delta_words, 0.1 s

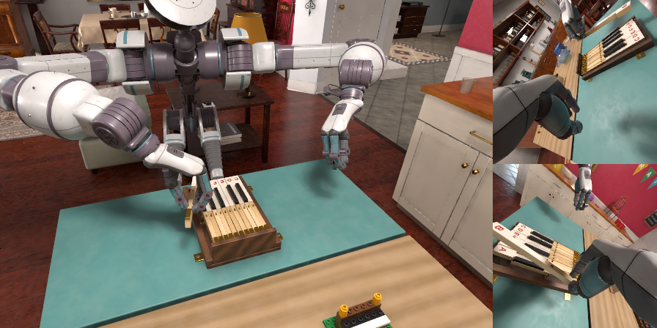R -134 518 630, 5 99 -11, 100 -5 9, 7, tips 21 46 154, 29 73 156, 5 73 155. L 275 495 798, 23 94 -26, 66 5 75, 21, tips 21 -37 153, 30 -79 155, 6 -78 154. Base. Camera 651, 1 54 84, 100 -1 0

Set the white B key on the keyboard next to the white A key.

R right 29 down 12 near 6 tipaway 1 ccw 10 close 7t501519493i500490497m501493497 L right 0 tipaway 0 open 1t500500500i500500500m500500500 B500500500
